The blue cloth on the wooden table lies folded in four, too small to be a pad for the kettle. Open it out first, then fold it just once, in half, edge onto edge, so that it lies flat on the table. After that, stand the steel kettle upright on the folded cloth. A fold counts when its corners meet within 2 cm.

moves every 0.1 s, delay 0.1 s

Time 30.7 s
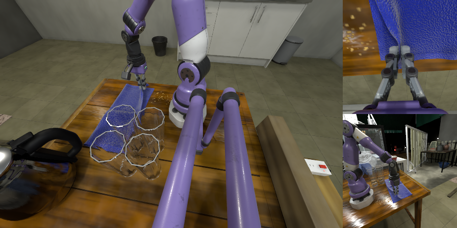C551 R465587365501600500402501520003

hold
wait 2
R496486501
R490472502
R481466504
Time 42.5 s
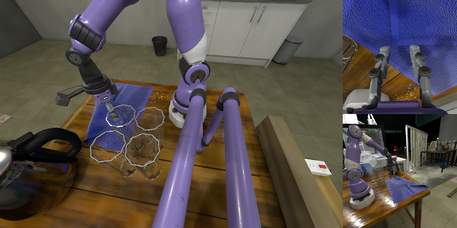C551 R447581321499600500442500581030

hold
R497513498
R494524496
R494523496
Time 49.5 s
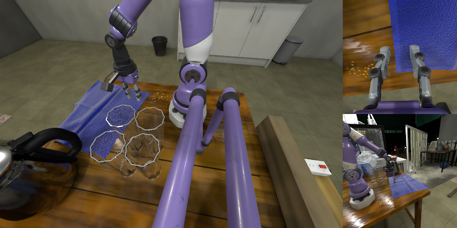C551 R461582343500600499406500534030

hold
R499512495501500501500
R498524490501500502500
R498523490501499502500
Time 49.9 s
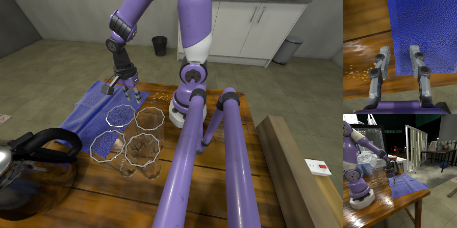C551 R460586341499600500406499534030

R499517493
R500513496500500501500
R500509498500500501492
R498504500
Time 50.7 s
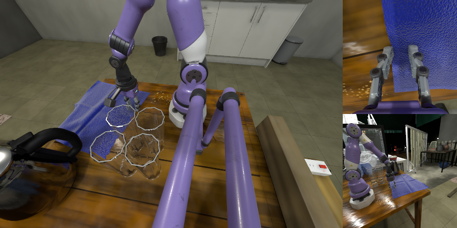C551 R458594339497600501406497534018

R496501502
hold
hold
hold
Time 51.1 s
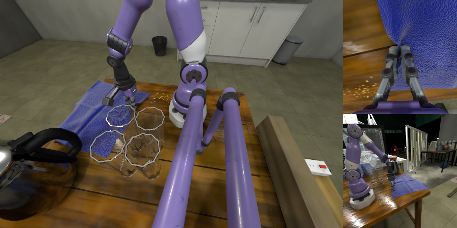C551 R457593339497600501406497534003

R504500504499499499500
R509499508499497498500
R514499511499496497500
R517499513499495497500
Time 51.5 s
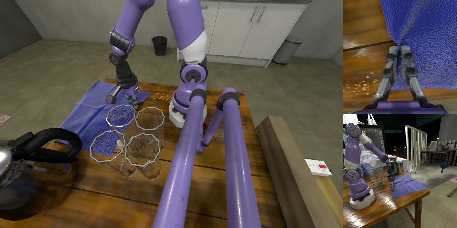C551 R460593342499600500405499531003

R517499514500495497500
R515500513500496497527
R508500507500497498500
R503500502500499499500
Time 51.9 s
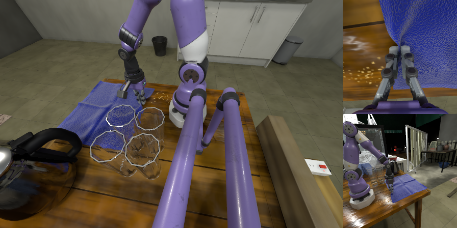C551 R466593347503600499403503524003

hold
R500500500
hold
hold
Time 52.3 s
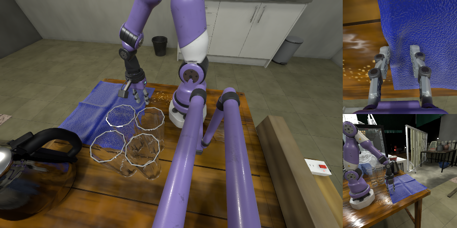C551 R467593347503600499403503524030

hold
R499488500
R497476499500501500500
R486475493500507500500
R474480486500513501500
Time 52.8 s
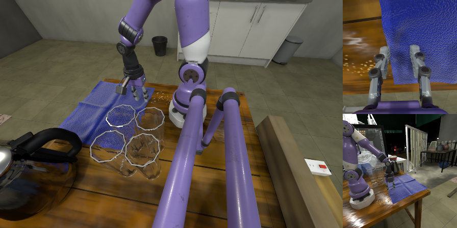C551 R466587347503600499403503525030

R465487480500518501500
R459493476500522501500
R456495474500524502500
R455496474500524502500
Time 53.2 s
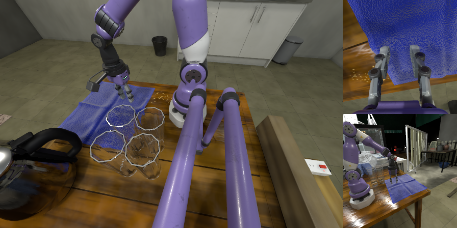C551 R452581339502600499413502549030

R455497474500524502500
R455498474499524503500
R455500474499524503500
R455501474499524503500
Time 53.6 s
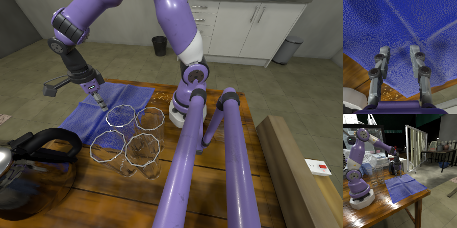C551 R432579328499600500436500577030

R455502474499524503500
R455504475498524503500
R456505475498523503500
R458504476499522503500
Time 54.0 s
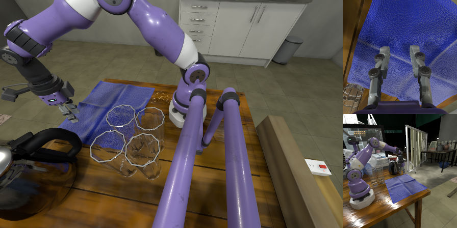C551 R412580317496600499468499595030

R466503481499518503500
R476503486499513502500
R486502492499507501500
hold
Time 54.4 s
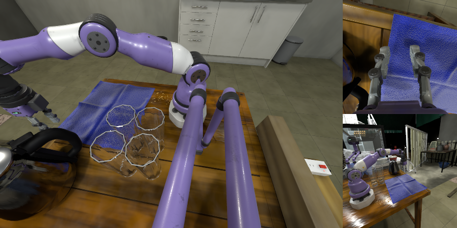C551 R398582308494600500494500600030

hold
R500500500500500501500
hold
hold
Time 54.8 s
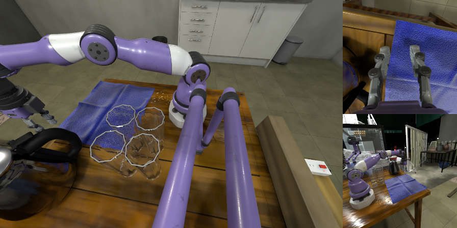C551 R396582308493600500496500600030

R500513500501500500500
R500524500503500500500
R500523499
R500517500501500500500
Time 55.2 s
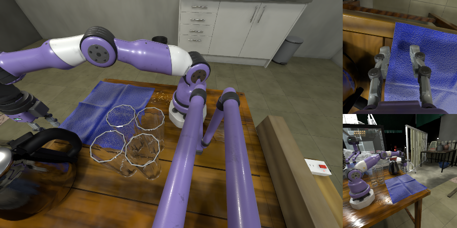C551 R397587307493600502496498600030

R500513500501500500500
R500509500501500500492
R500504502
R500502504500500500490
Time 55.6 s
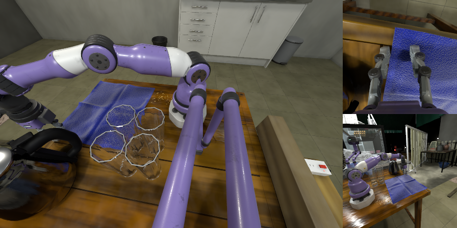C551 R397593307493600503496496600030

R500502505
R500502506500500500490
R500502506500500500490
R500502506500500500493
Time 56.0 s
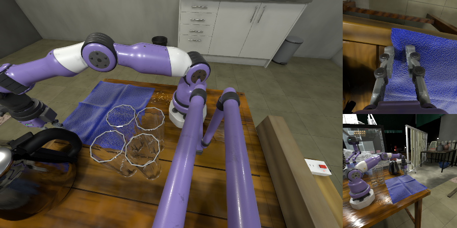C551 R396593309493600503496497600015

R500502504500500500495
R500500502
R500495503
R500490506
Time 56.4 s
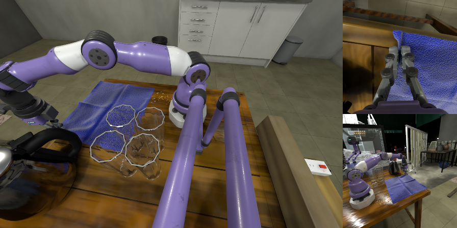C551 R396593311493600503496497600004

R500487507
R500487506
R500492504
hold
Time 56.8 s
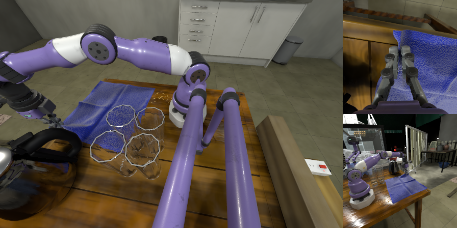C551 R396588313493600503496497600004

hold
hold
hold
R500486504500503500500
R502472509500505500500
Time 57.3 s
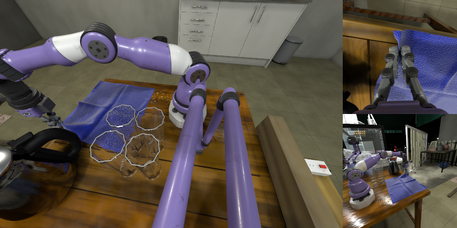C551 R396587314493600503497497600004

R504464518500506500500
R506463527500507500500
R508467535499508500500
R509474541499508500500
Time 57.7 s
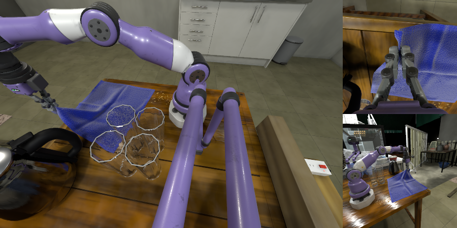C551 R398571324493600503507497600004

R510483546500507500500
R511490548500506499500
R511497549500506499500
R511503549500507500500
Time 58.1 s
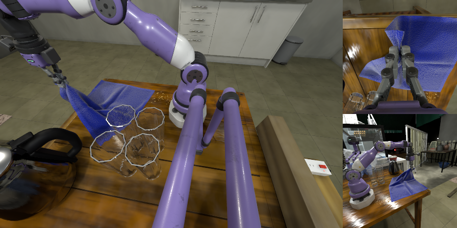C551 R403564344493600502517499598004

R511510549500507500500
R510516547500506500500
R509524544500507500500
R509530540500507500500
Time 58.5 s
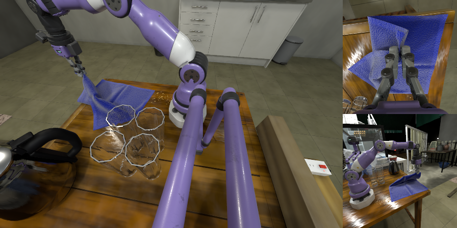C551 R407569365493600502527500596004

R507536534501507500500
R505540528501507500500
R504538519500506500500
R503531511500505500526
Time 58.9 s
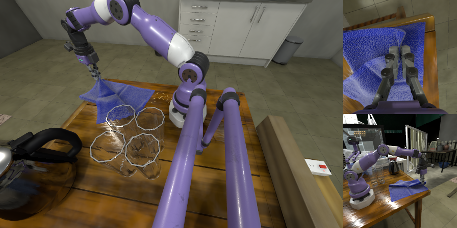C551 R410585379494600503537500593004

R501518505500503500500
hold
R500501500
hold
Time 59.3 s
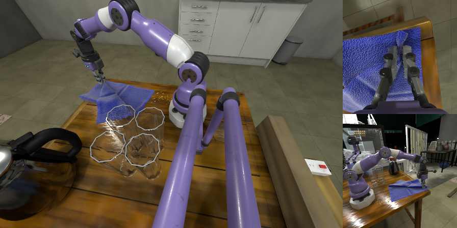C551 R411591381494600503541500591014

hold
hold
hold
R501487499
R502476496
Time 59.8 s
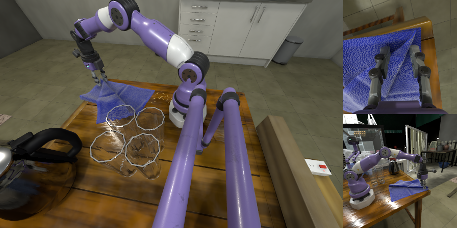C551 R411591381494600503541500591030

R505475485500501500500
R508479471500502499500
R510486460499502498500
R511493453499502498500
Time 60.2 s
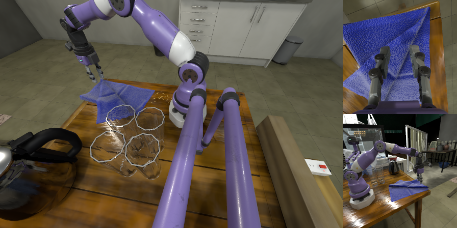C551 R414580372494600503542500591030

R512497450499502498500
R513498448498503498500
R512501449498503498500
R512503449498502498500
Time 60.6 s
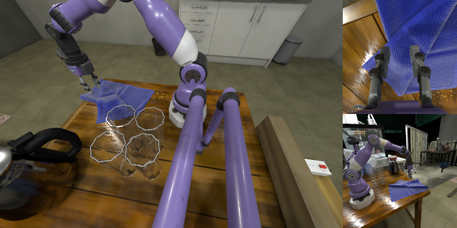C551 R419579349497600502546500589030

R512505449499502498500
R511506452499502498500
R509506461498502498500
R507505472
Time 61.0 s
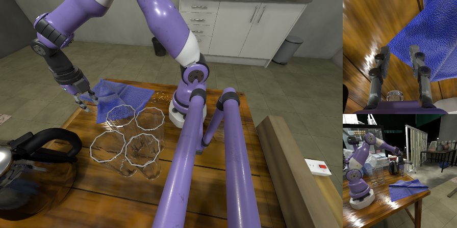C551 R424581328499600501548499588030

R504502485
hold
hold
hold
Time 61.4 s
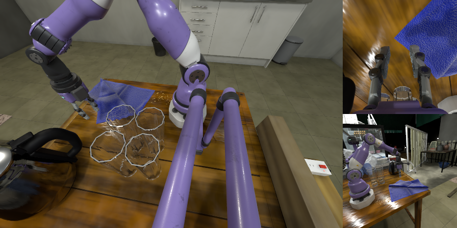C551 R425582322500600500549500587030

R502513500501500499500
R504525500502500499500
R504524500502500499500
R503517500
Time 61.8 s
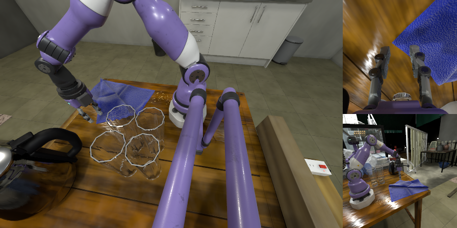C551 R426589323501600502549498587030

R501512500
R500509500501500500492
R501504501
R502501503500499500490
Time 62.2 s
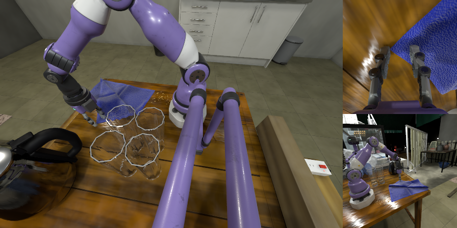C551 R427593323502600503549496587030

R503501505
R503501505
R503501504500501500490
R503502504500501500490
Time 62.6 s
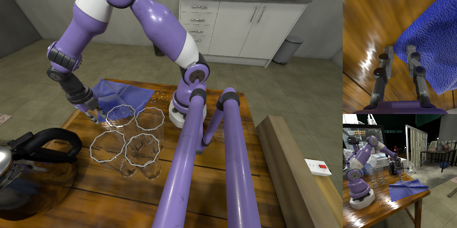C551 R428593324501600503548497588017

R502502503500500499493
R501500502500500499495
R502495503500500500500
R503489505
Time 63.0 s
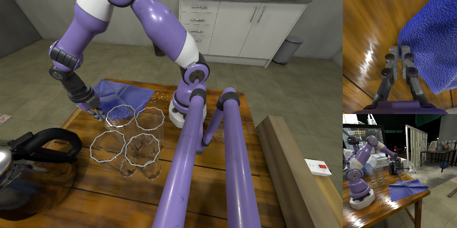C551 R429593326502600503549496587003

R503486506
R503487505
R502492503500500500490
hold
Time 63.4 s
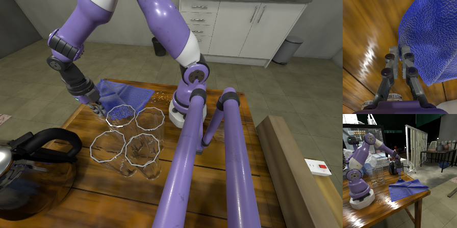C551 R430588328501600503549497587003

hold
hold
R503487503500504500500
R507473507500508500500
R515466513500510500500
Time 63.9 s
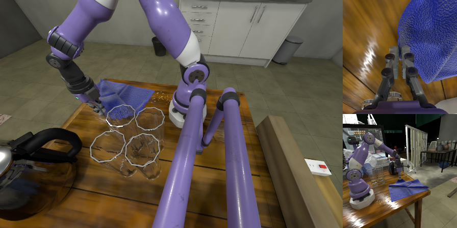C551 R431585329501600503551497586003

R522466520499512500500
R528472526499512500500
R532479530500512500500
R535488532500512499500
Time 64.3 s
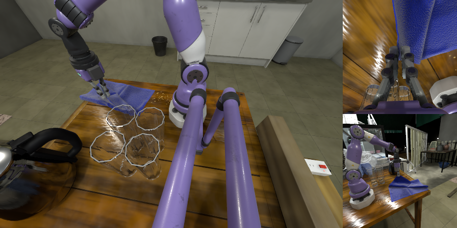C551 R440571337500600501564499577003

R536496533500511499500
R536504533501510499500
R536510532501511499500
R535518531500511500500
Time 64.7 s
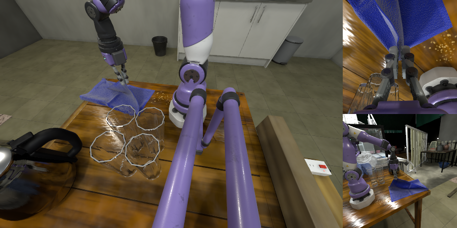C551 R455568351500600501576499565003

R532525529500511500500
R528532525501512499500
R522536520501512500500
R515535514500510500500
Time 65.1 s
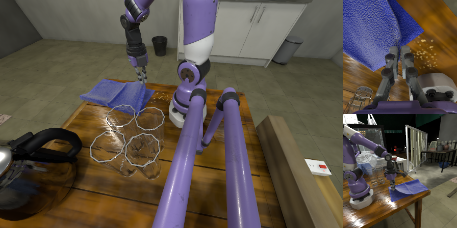C551 R469579364500600500586500551003

R510529508500508500527
R505516503501505500500
R501505501
hold
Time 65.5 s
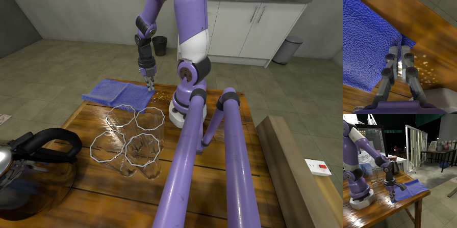C551 R474591368500600500591500540003

hold
hold
hold
hold
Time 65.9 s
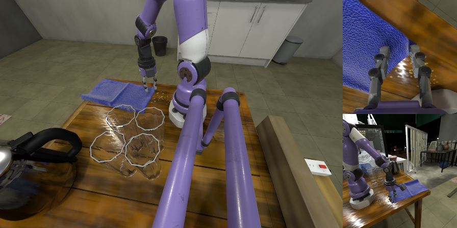C551 R474591368500600500592500540030

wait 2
R500487500
R500475499500499500500
R496473492499494501500
R491475483498487503500
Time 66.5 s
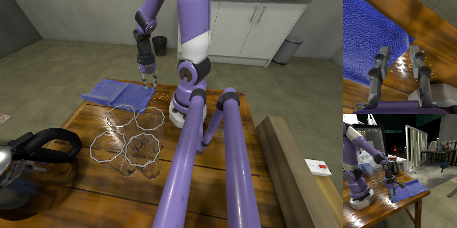C551 R474586368500600500591500541030

R486480474497479505500
R483487467496472506500
R481489463495469506500
R480489462495468506500
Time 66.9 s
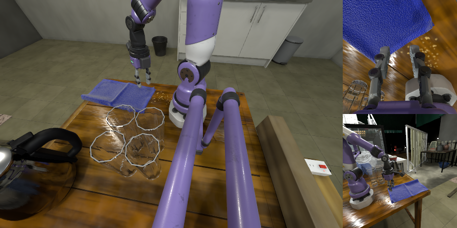C551 R468577357494600496575508566030

R480489462495468507500
R480489462496469509526
R480489463497469511500
R480489465498469511500
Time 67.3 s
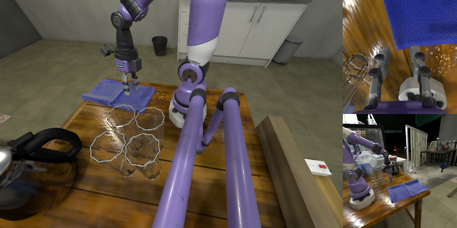C551 R459572340488598486535518592030

R480490465498469511500
R480490465498469512500
R480490465498470513500
R480489465499470513500
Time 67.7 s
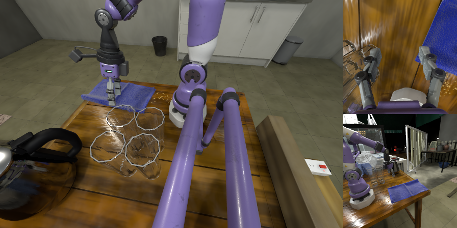C551 R450567325481595476486521597056

R480489464500470514500
R479489464501471515500
R481491466501471516500
R483494470501473515500
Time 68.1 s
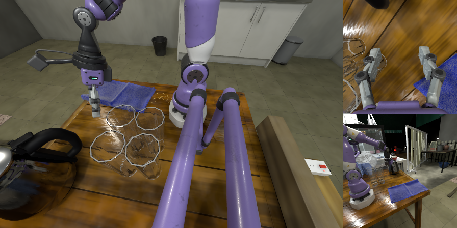C551 R441563309474591467442513581056

R485502475500481511500
R488509481500490506500
R493507489500495503500
hold
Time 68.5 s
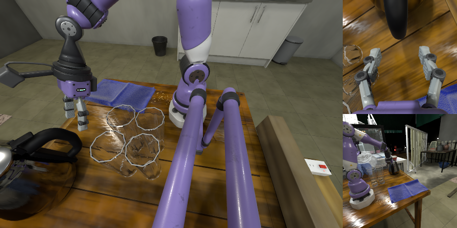C551 R435563298471587460420501560056

R500501499
hold
R499502499
R496509496
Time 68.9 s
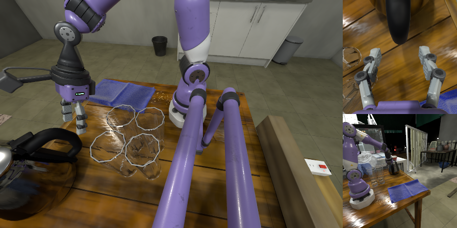C551 R434564297471587460419500559056

R493518493
R492521491
R493519491
R495512495
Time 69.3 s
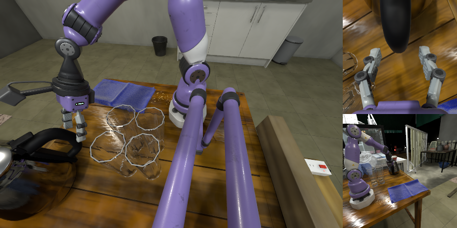C551 R432571295471587460419500559056

hold
hold
R501500500500500500467
hold
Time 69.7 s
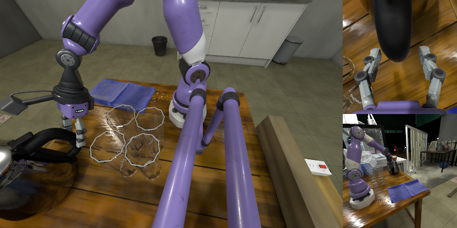C551 R430574293471587460419500559056

hold
hold
hold
R499500500
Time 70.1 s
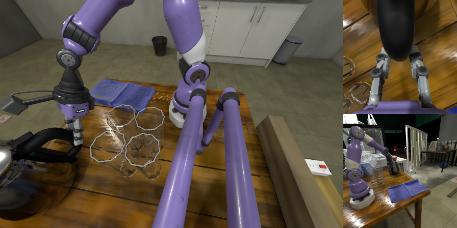C551 R431574293471587460419500559026

R498500501
R491500507500500500496
R482500514
R477499517
